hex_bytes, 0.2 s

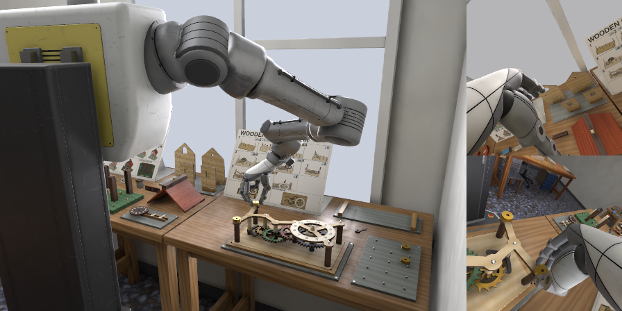R 69 511 1146, 0 100 -1, -100 0 -1, 16, tips 16 35 134, 26 66 135, 7 68 135, -11 44 67. L -285 237 1386, 0 100 0, -33 0 -94, 104, tips 9 10 133, 25 -112 135, 6 -113 135, -11 -113 131. Base. Camera 607, -1 29 96, 100 2 0

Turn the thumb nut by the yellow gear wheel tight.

8057FC80C80B7FBCE7FD37FF7F380B8008008008008008008008077EB7FD8047FE800800800000800800800800800800800800800800800800800800800
